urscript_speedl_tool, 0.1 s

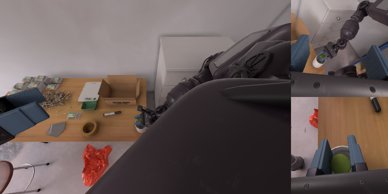R -49 580 213, -82 57 -4, -6 -1 100, 29. L -243 186 108, 69 21 69, 71 -36 -61, 94. Camera 718, 0 83 56, 100 0 0

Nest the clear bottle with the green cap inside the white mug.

speedl(in_tool([-0.005, -0.001, -0.001, 0.00, 0.00, 0.00]), a=5) # right
rq_move(184) # right
speedl(in_tool([0.000, 0.000, 0.000, 0.00, 0.00, 0.00]), a=5) # left
rq_move(0) # left
